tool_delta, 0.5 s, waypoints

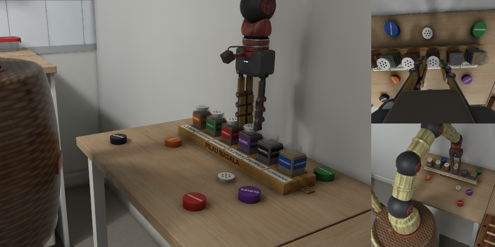R 169 305 978, 1 100 0, 51 0 -86, 37. Base. Camera 416, 0 31 95, 100 -1 0

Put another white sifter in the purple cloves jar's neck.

R500500500500500500512 B500500500
